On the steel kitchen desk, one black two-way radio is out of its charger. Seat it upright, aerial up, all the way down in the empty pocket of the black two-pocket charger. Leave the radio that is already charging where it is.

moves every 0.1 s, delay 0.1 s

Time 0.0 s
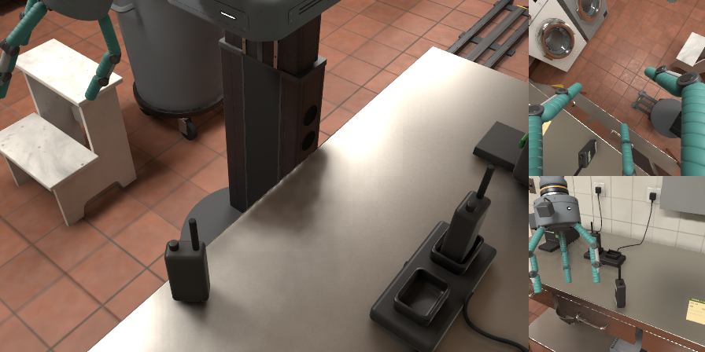C545 R419609407449586496452475584128e457519463

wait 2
Re494501500
Re490502501
Re490503501
hold
Re492503501
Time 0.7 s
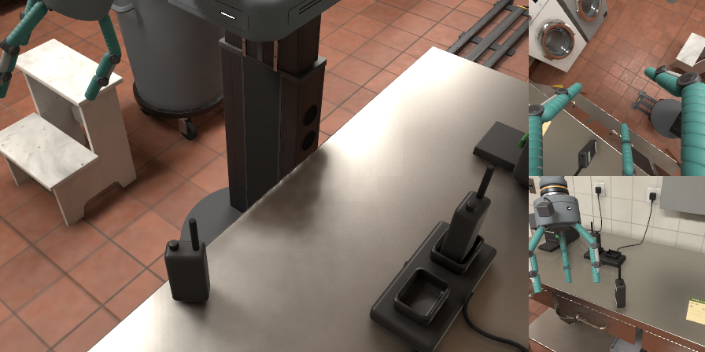C545 R418609408449586496452475584128e454520463

hold
R507503499498501497500e494502502
R518506495494504494500
R529510492490506490500
R538514489488507487500
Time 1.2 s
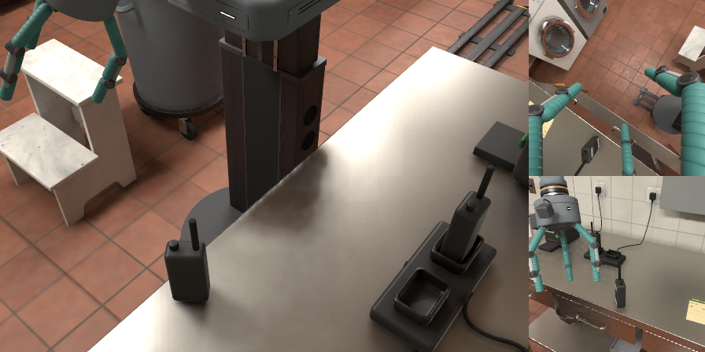C545 R424611406454588493454483587128e452521464

R543516487486508486500
R547518486485509484500
R548520484484509483500
R547521482483510483500
R544523481484509483500
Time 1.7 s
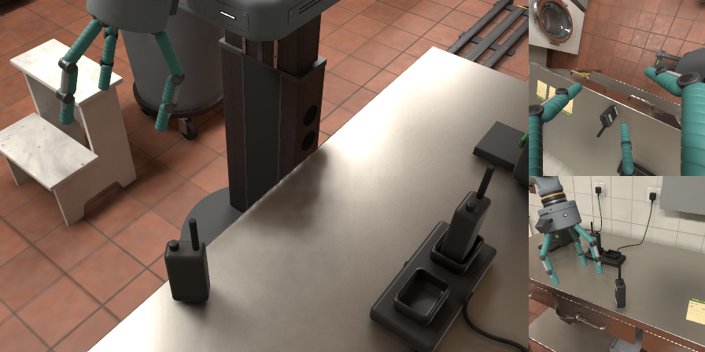C545 R448621398475593473470519593128e455521466

R541525480484509483500
R535526479484508484500e502515492
R529527479486507485500e498527495
R521525484489506486500
R512520487491504489500
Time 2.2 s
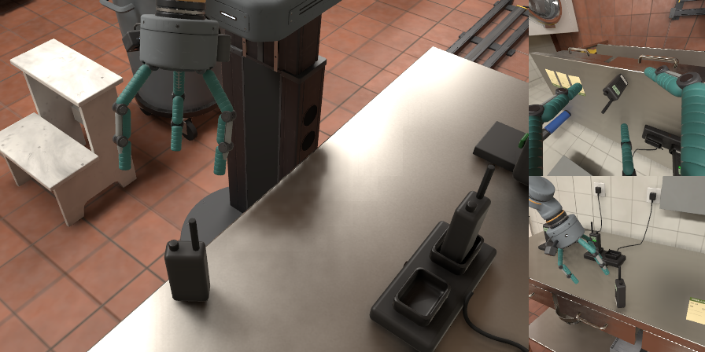C545 R467635386493586450495550587128e456531462

R507513491494502493500
hold
hold
hold
R499502498500499500466
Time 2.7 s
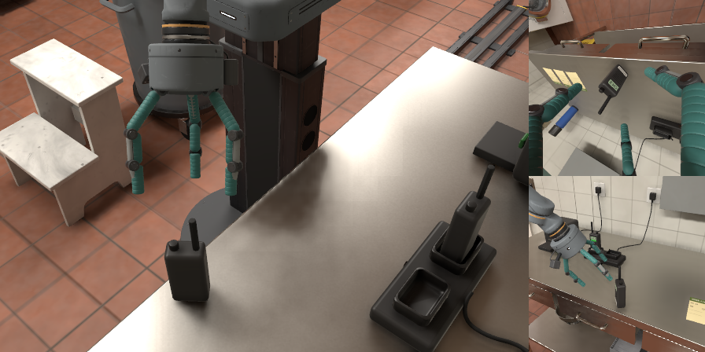C545 R470639383499583444502556583128e456536463

R500510492
R501519485500500500500
R500528479
R500531477
R500530478
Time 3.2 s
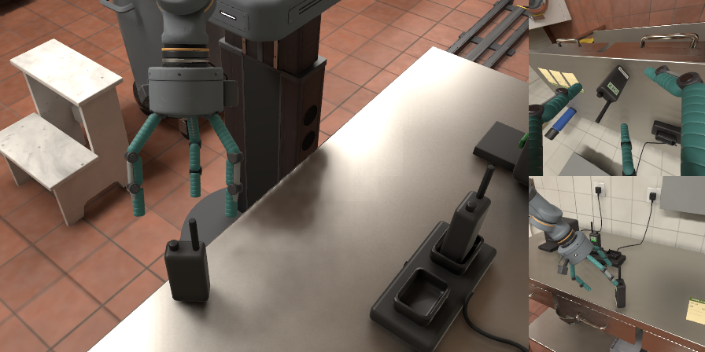C545 R469649376499583445502555583125e458546454

R500526481
R500520486
R499514490
R499508493
R500505496
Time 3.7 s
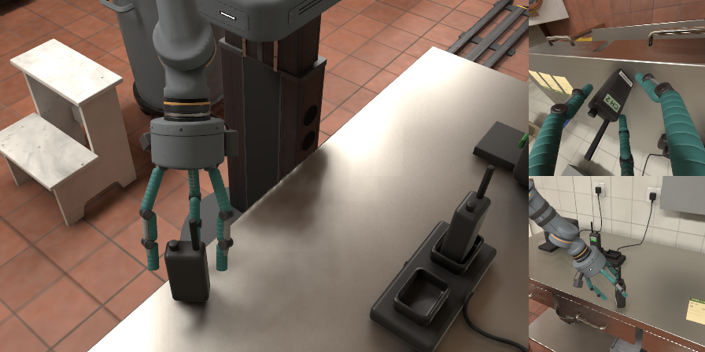C545 R469661368499583445502555583094e458557447

hold
R500501500
hold
hold
R500500500500500500468
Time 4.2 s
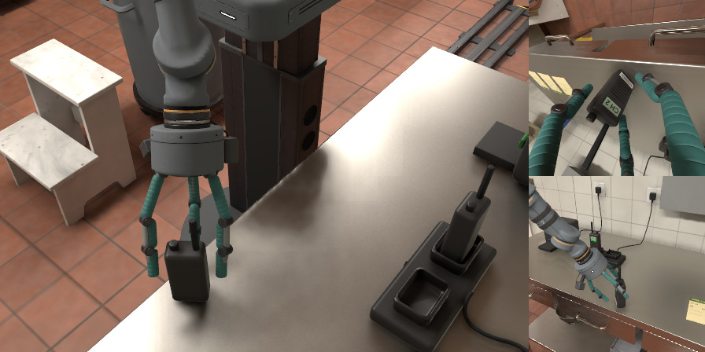C545 R469662367499583444502556583094e458558447

hold
hold
hold
hold
hold
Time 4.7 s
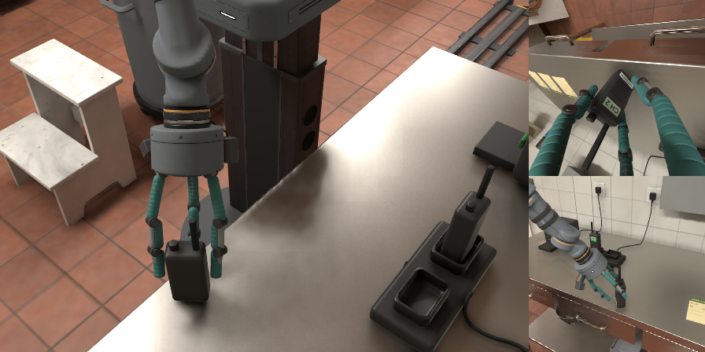C545 R469662367499583444502556583067e458558447

hold
R500500500
R500498500
R502490500500500500507
R506481499
R516474500500496500500
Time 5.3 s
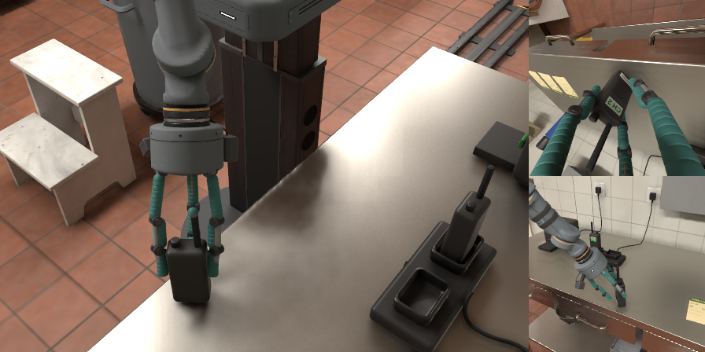C545 R470659367499583444502556583066e459554447

R527472500500490500500
R538474500500486500500
R546478499500483500500
R550482498500482500500
R552486498500482500500
